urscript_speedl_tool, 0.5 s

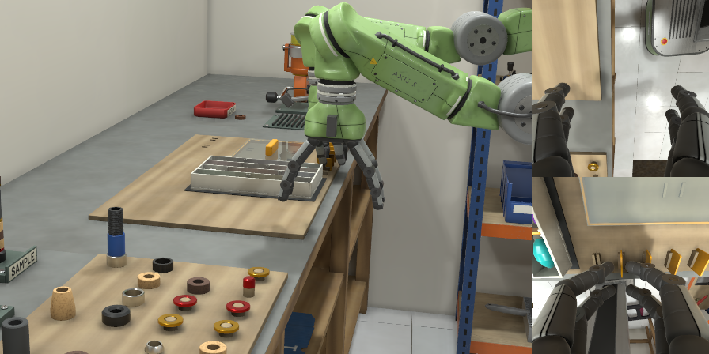R 145 424 1715, 16 99 -3, 20 0 98, 14, tips 19 -15 147, 18 15 146, -18 15 147, -18 -15 147. L 114 392 1341, 0 100 0, 98 0 -20, 126, tips 18 74 147, 18 -74 147, -18 -74 146, -18 74 147. Base. Camera 1262, 1 26 96, 100 -3 0

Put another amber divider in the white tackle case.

speedl(in_tool([-0.001, 0.002, 0.002, 0.00, 0.00, 0.00]), a=5) # right
rq_move(249) # right
set_thumb([0.000, 0.009, 0.000]) # right
set_index([0.000, -0.009, 0.000]) # right
set_middle([0.000, -0.012, 0.000]) # right
set_ring([0.000, 0.012, 0.000]) # right
speedl(in_tool([0.000, 0.000, 0.000, 0.00, 0.00, 0.00]), a=5) # left
rq_move(0) # left
set_thumb([0.000, 0.000, 0.000]) # left
set_index([0.000, 0.000, 0.000]) # left
set_middle([0.000, 0.000, 0.000]) # left
set_ring([0.000, 0.000, 0.000]) # left
set_base([0.000, 0.000, 0.000])
